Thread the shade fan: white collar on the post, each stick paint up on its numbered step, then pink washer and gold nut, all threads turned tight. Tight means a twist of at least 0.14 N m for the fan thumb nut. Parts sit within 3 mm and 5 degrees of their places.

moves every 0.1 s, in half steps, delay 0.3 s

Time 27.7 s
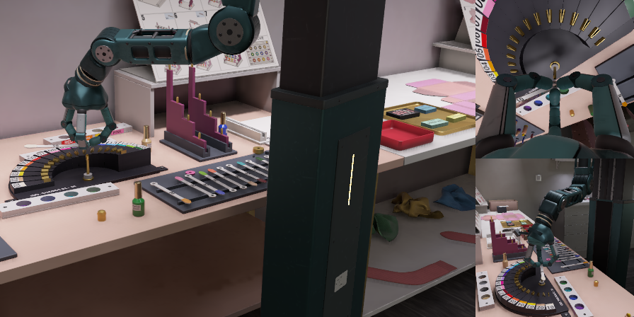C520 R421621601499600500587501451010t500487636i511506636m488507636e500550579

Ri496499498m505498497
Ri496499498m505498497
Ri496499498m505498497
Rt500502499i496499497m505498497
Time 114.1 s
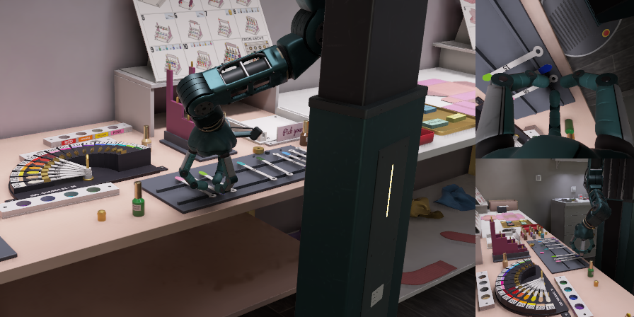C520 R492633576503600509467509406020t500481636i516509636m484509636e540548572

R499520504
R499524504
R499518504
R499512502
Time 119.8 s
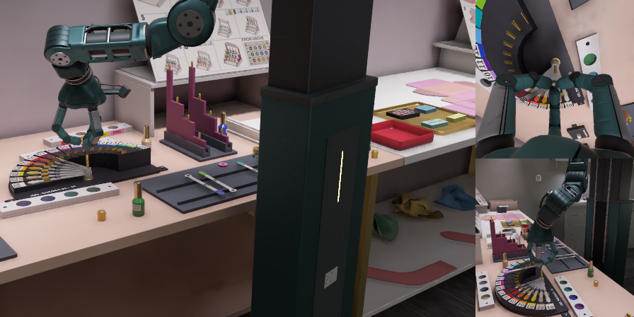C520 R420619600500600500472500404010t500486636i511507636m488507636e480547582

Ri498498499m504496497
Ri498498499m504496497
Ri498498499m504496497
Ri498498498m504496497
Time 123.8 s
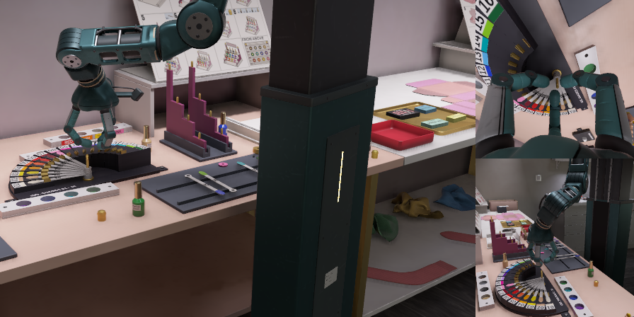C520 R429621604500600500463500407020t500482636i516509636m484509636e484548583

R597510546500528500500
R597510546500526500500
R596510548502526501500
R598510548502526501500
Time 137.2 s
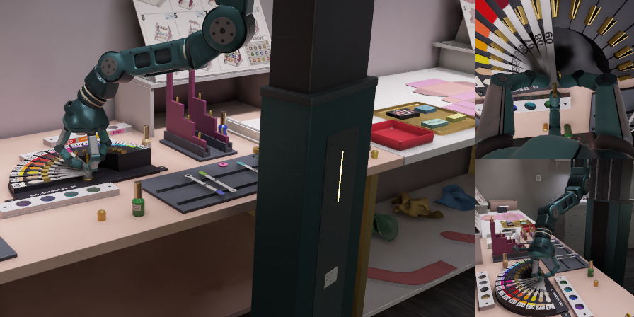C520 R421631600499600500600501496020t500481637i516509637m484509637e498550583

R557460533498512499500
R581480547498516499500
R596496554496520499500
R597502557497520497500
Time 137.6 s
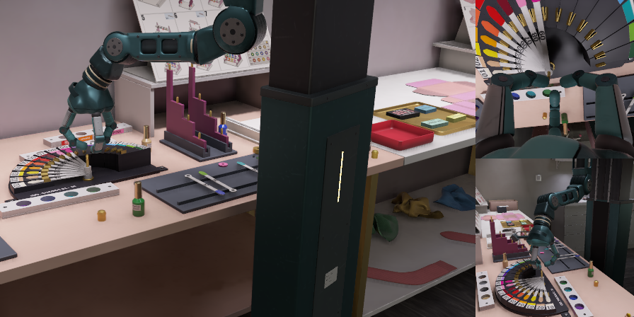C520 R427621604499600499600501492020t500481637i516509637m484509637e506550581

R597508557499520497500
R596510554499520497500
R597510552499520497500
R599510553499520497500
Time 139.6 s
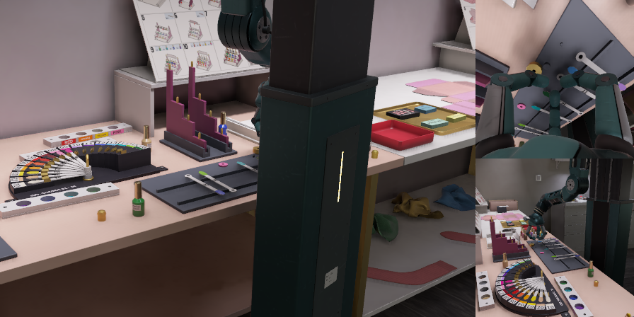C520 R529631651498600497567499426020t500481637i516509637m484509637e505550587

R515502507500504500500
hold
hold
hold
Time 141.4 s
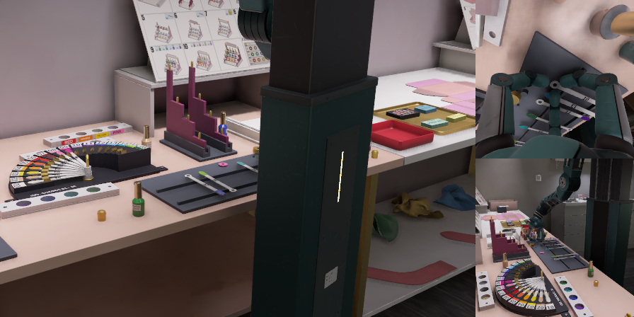C520 R539638655499600497564498423020t500481637i516509637m484509637e515547598

Rt500501499i498499499m502499499
Rt500503498i496498497m504498497
Ri496498497
Rm505497497
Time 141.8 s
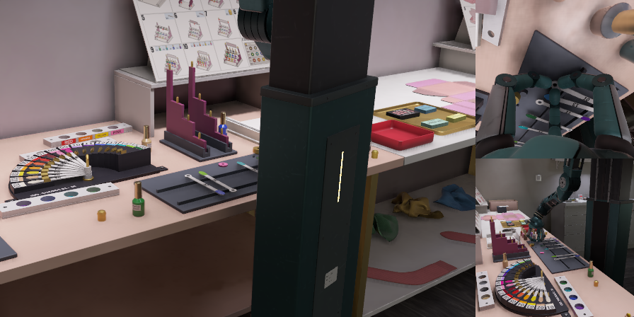C520 R539638655499600497564498423011t500486637i512507637m488507637e515547599

Rt500503498
hold
Rm504498497
Rt500502498i497498498
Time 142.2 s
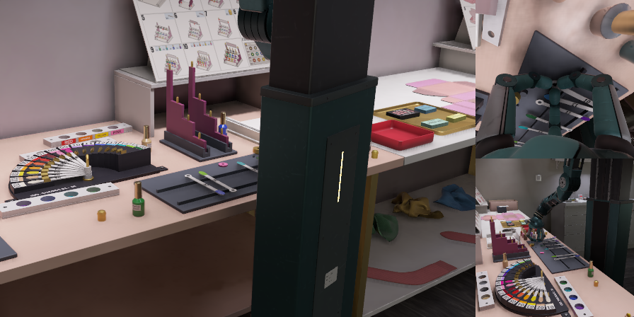C520 R539638655499600497564498423010t500486636i512507636m489507637e515547599

hold
R500496500t500502499m503498498
R500492500
R496484499500498500500
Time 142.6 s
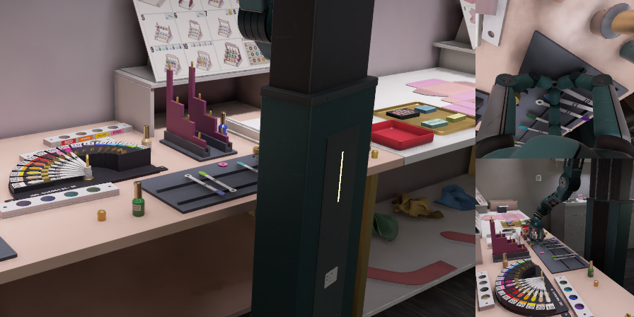C520 R539638655499600497564498423010t500486636i511507636m489507637e515547599

R491474495500494500500
R478472489500484500500
R460478481501472503500
R447482477501464503500
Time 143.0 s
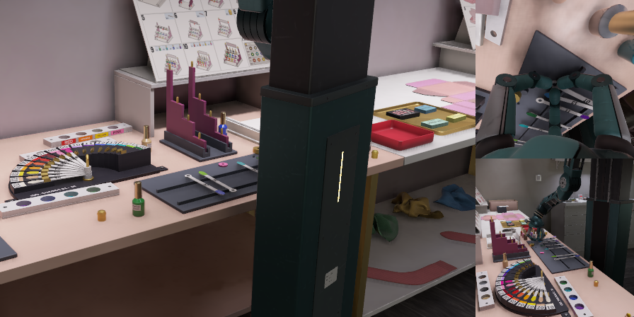C520 R539637655500600497564498423010t500486636i511507636m489507637e515548598

R442486473502462501500
R442488473500460500500
R442488473499460502500
R443488473499460502500t500502498m504498497
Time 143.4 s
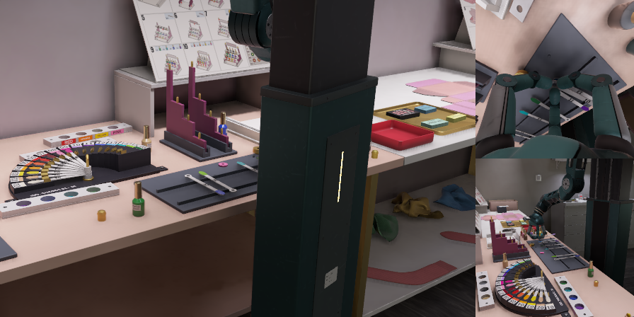C520 R532631652499600498577499436010t500486636i511507636m489507637e510549592

R442488471501460503500
R442488471502460501500
R442486473500460500500t500502499
R443488473499460502500
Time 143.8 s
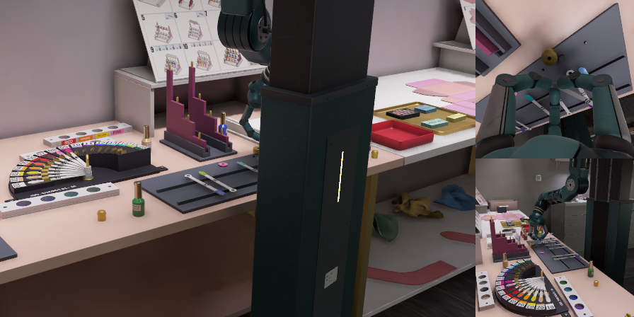C520 R520629646500600498592500461010t500486636i511507636m489507637e505550586

R443488473499460502500
R443488473501462503500
R442490473501462503500
R442490471500460500500
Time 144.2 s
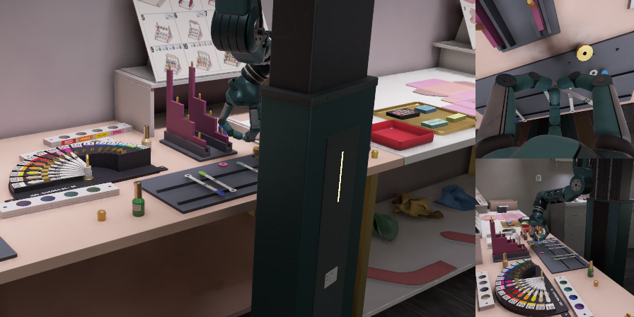C520 R506626640500600499600500493010t500486636i511507636m489507637e501550579

R442490471500460500500
R443490473499460502500
R442490473499460502500
R442490473499460502500
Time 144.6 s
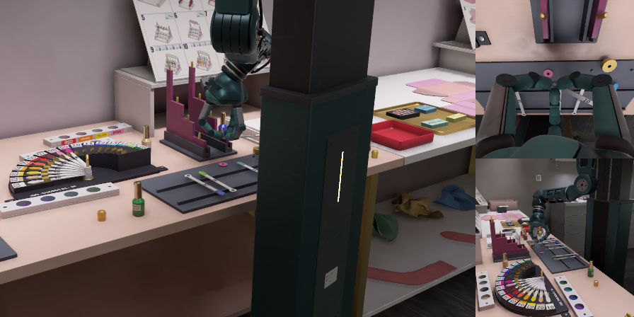C520 R494624634500600499598500521010t500486636i511507636m489507637e501550574

R442492471499460502500
R443492473502460501500
R443492473502462501500t500503498
R442492471499462502500i496498498m505497496
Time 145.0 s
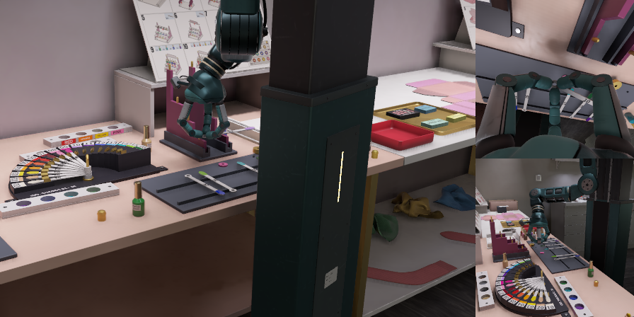C520 R482621628500600499587500548010t500486636i511507636m489507637e503549573

R442492473499460502500i497498498m504498496
R443492473499460502500t500502499i498499499m504498497
R443494473499460502500t500503498i497498498
R442494473500460500500m505497497
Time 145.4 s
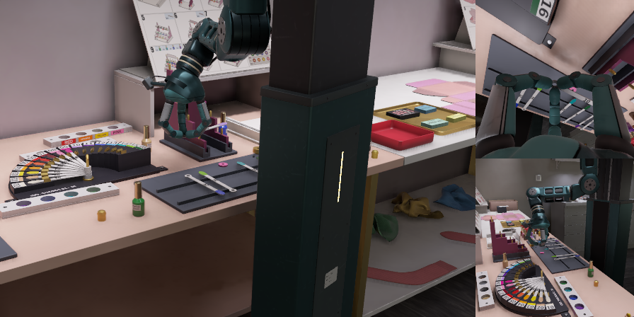C520 R470620622500600500570500571010t500486636i511507636m489507637e505550575

R441496475500460500500m504498497
R443496473499462502500m505497497
R443496473499462502500
R443498473498460499500m504498497
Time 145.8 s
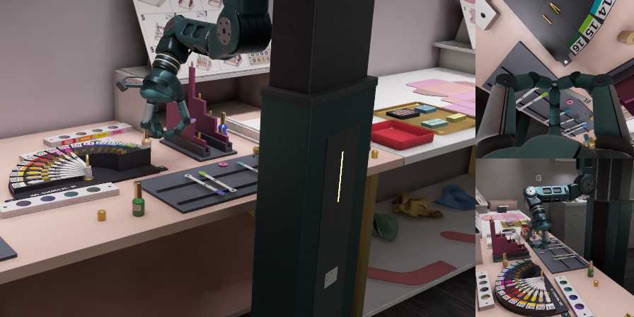C520 R458619617500600501546499589010t500486636i511507636m489507637e504550580

R441498475498460499500t500502498i498499499
R441498475499460502500
R443496473499460502500
R443498473500460500500t500502499
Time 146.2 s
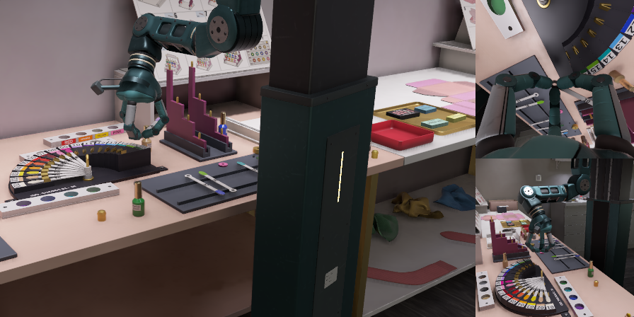C520 R447618612500600501523499597010t500486636i511507636m489507637e499550585

R443498473500460500500
R443502473500462500500
R445508476498464499500
R452512478498468499500
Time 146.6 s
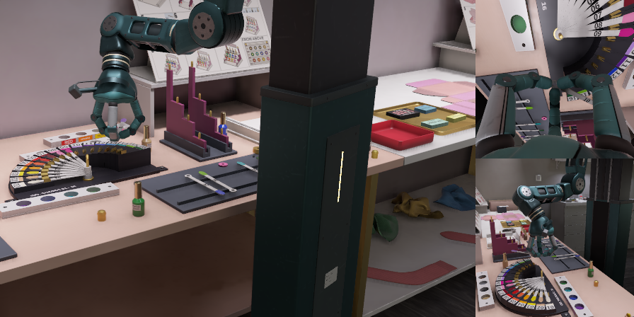C520 R435618606500600501494499600010t500486636i512507636m489507637e490549590

R465510485497476501500
R480508491499486502500
hold
hold
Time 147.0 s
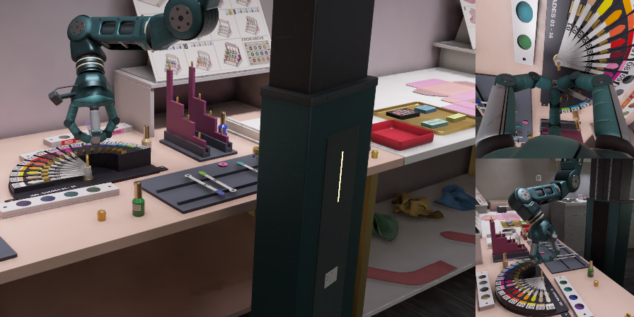C520 R424619601500600501468499595010t500486636i512507636m489507637e477545593

hold
hold
hold
hold
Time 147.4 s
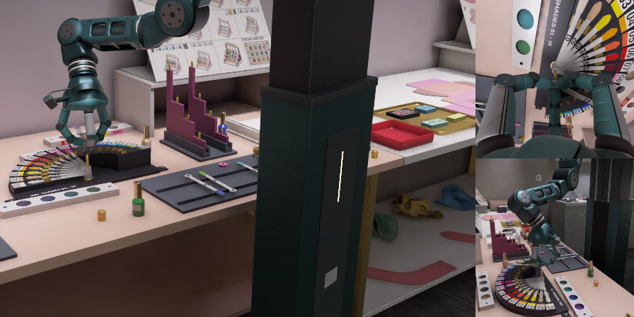C520 R421620600500600501462499593010t500486636i512507636m489507637e474544593

hold
R499514502492502498500
R498526506487504494500
R498526506
R497520501496500499500
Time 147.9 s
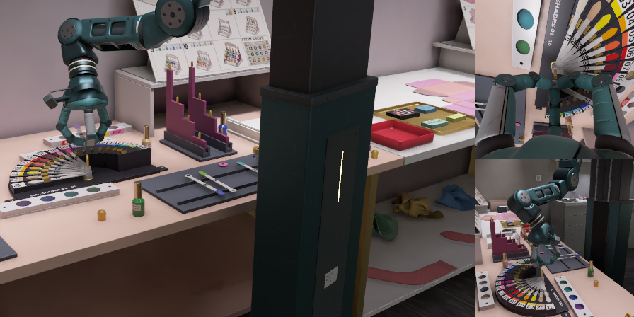C520 R421621600500600499463501593010t500486636i512507636m489507637e473544594

R500516500
R500516500
R503526499
R500534500
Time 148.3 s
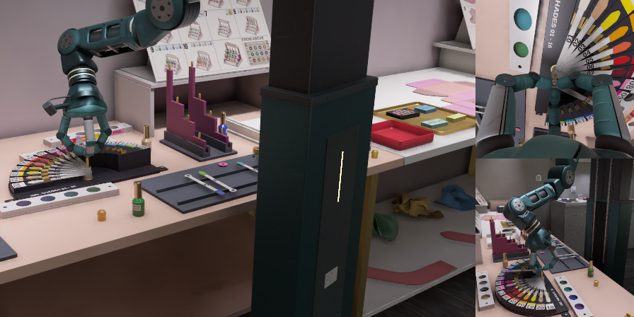C520 R421626601502600494464506593010t500486636i512507636m489507637e469542596

R500526500
R500514500m503498498
Rt500501500i499500500m501499500
Rt500499500i501500500m499500500
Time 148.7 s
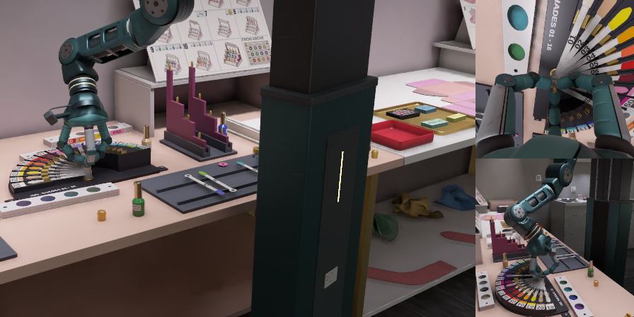C520 R421632601502600494464506593010t500486636i512507636m489507637e465539598

R500500500t500498500i501501500m499501500
Rt500497500i502501500m498501500
Rt500497500i503502500m497502500
Rt500497500i504502500m496502500
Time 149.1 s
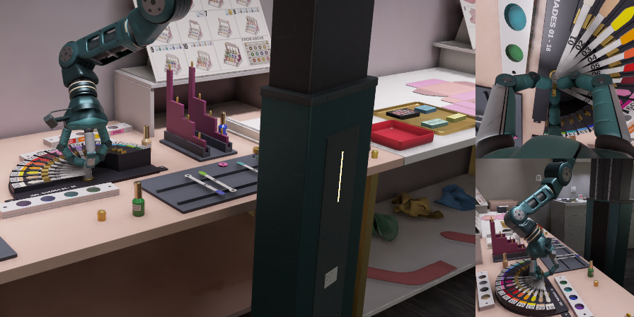C520 R421632601502600494464506593011t500486636i512507637m488507637e464539598

hold
hold
hold
hold
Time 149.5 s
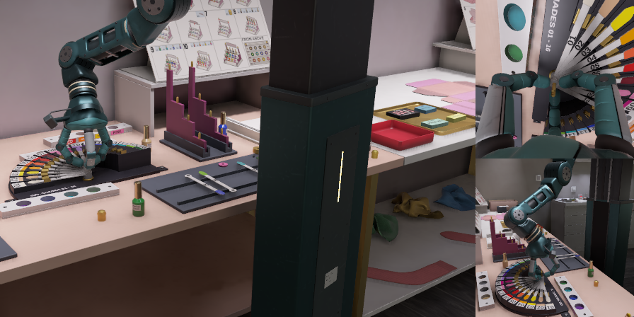C520 R421632601502600494464506593018t500482636i515509636m485509637e464539599

hold
R500480500
R502460501500502500500
R511446504500508500500
R525448508501516498500
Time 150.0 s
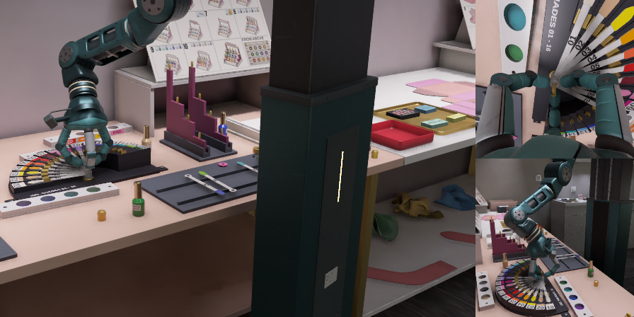C520 R421631601502600494464506593020t500482636i516509637m484509637e465540598

R537462514503526499500
R548480520503536499500
R554494522503540499500
R554498522503540499500
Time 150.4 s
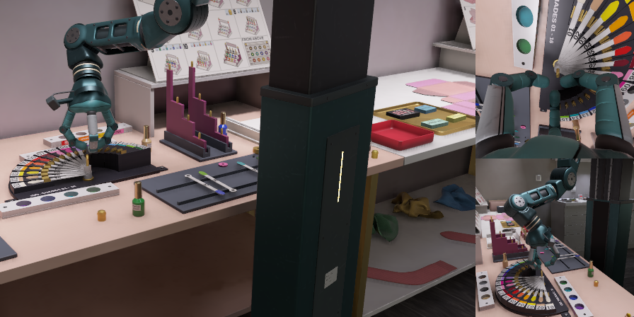C520 R424622602502600495471506596021t500482636i516509637m484509637e473544595

R552500521504540499500
R552502521504540499500
R551506523503538499500
R551506523503538499500
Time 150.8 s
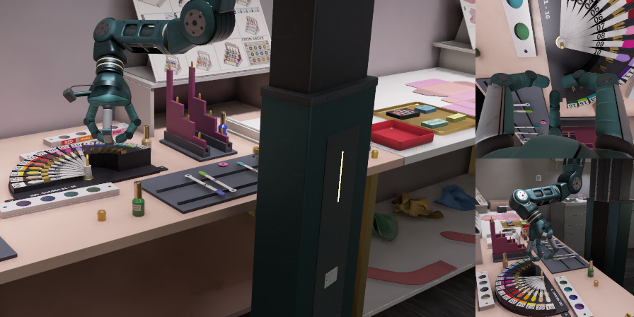C520 R435620606501600496499504600021t500482636i516509637m484509637e487548592

R551506523503540499500
R551508523503540499500
R553508523503538499500
R551508523503538499500
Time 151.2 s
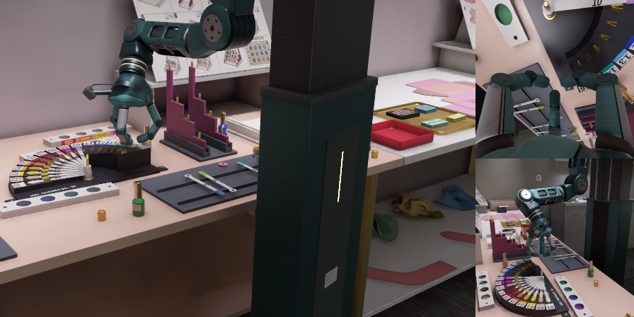C520 R447621611501600497531502595021t500482636i516509637m484509637e499550585

R551506523503540499500
R551506523503540499500
R551508523503538499500
R551508523503538499500
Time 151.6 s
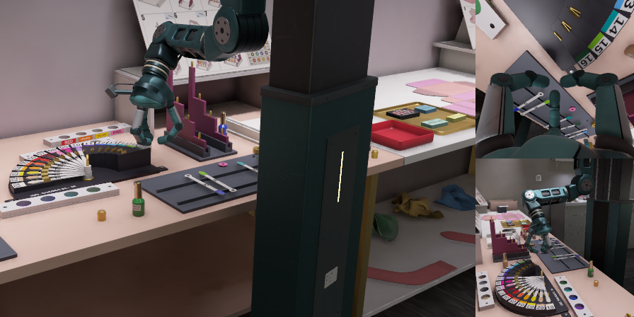C520 R458623616501600498557501582021t500482636i516509637m484509637e504550579

R551508523503540499500
R552508521503540499500
R552508521503538499500
R551506523503538499500
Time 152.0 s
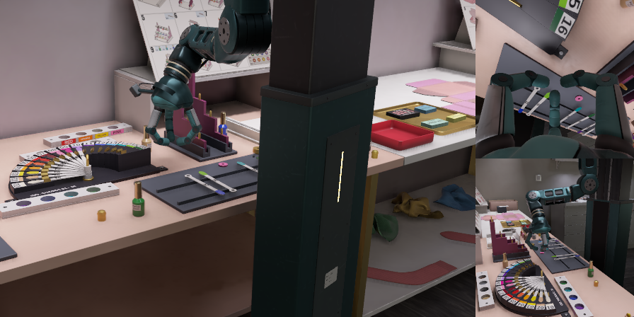C520 R469624621501600499578500563021t500482636i516509637m484509637e505549573

R551506523503540499500
R551508523503540499500
R551508523503538499500
R551508523503538499500
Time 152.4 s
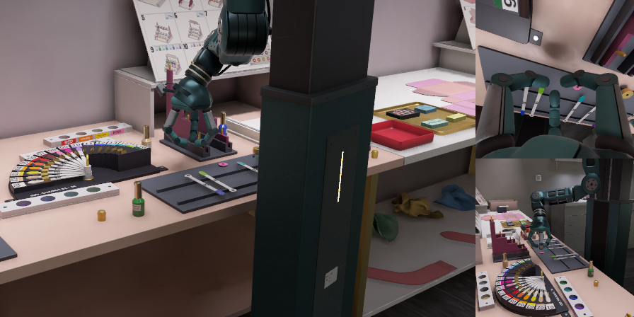C520 R480625626501600500592499539021t500482636i516509637m484509637e504549570

R551508523503540499500
R551508523503540499500
R551506523504538499500
R551506523504538499500
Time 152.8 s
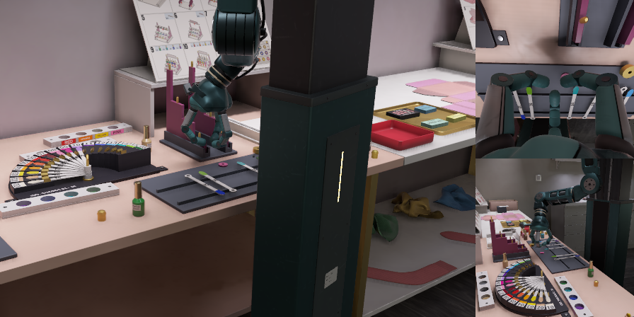C520 R491627631501600501599499511021t500482636i516509637m484509637e501549570

R551508523503540499500
R551508523503540499500
R551506523503540499500
R550508522503538499500
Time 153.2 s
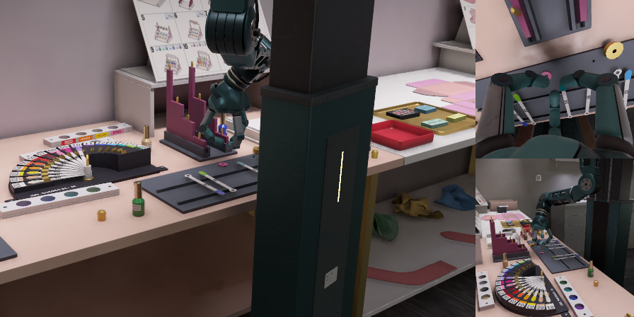C520 R501629635501600503599499486021t500482636i516509637m484509637e499549571

R551508523504538499500
R551508523504538499500
R551506523504540501500
R550506522504540501500
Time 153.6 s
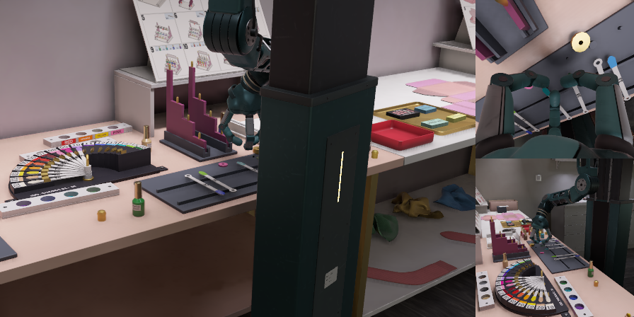C520 R513630640502600505590500456021t500482636i516509637m484509637e498550575

R550506520504538501500
R546506519504534499500
R537506516504528499500
R524504512502518501500
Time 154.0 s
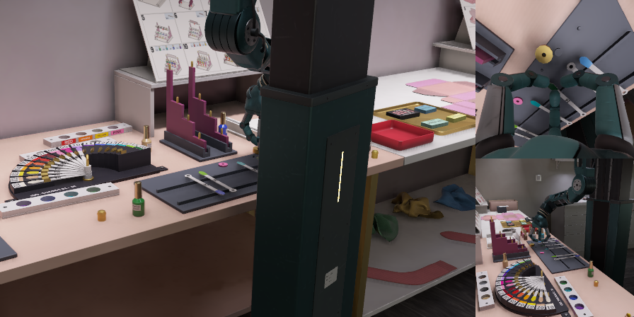C520 R523632645502600507573503432021t500482636i516509637m484509637e500550579

R511502504500510500500
hold
hold
hold
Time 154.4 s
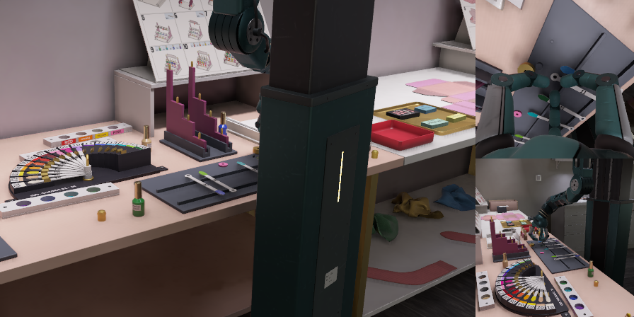C520 R529633647503600508563504422021t500482636i516509637m484509637e501550581

hold
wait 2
R497512501502498501500
R497522503
R499522502
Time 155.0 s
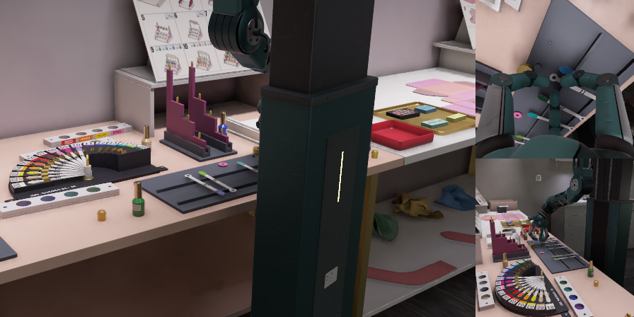C520 R529633647504600508562504422021t500482636i516509637m484509637e501550581

R501518503
R501512503
R499506502
R498502499
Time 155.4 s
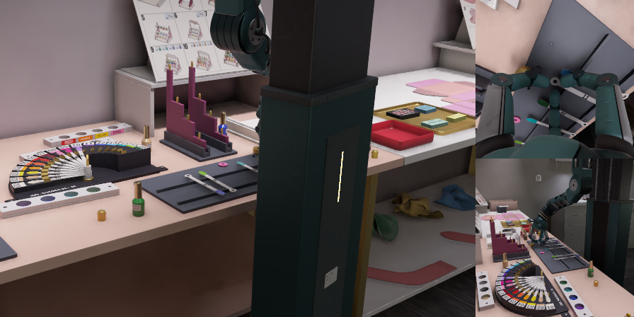C520 R529636648503600509563505422021t500482636i516509637m484509637e502550582

hold
Rt500503500i497499500m503498500
Rt500506500i496497500m505497500
R500502500
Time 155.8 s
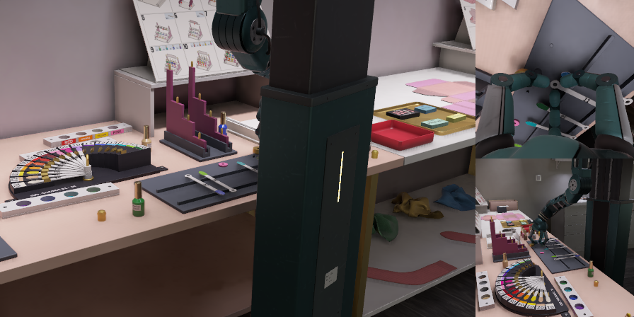C520 R529638648503600509563505422021t500482636i516509637m484509637e503550583

Rt500500499i499500500m501499499
Rt500501499i497498498m504498498
Rt500503498i495497497m505497497
hold
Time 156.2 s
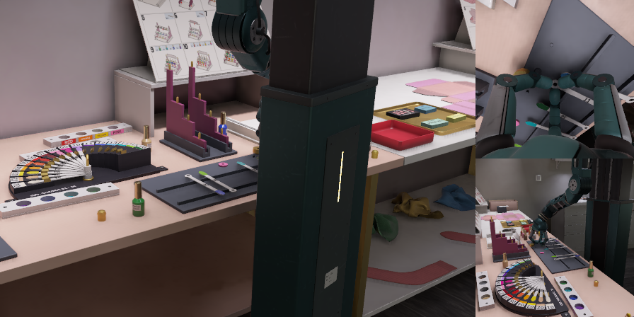C520 R529638648503600509563505422011t500487636i513507637m488507637e503550583

hold
hold
hold
R500494500
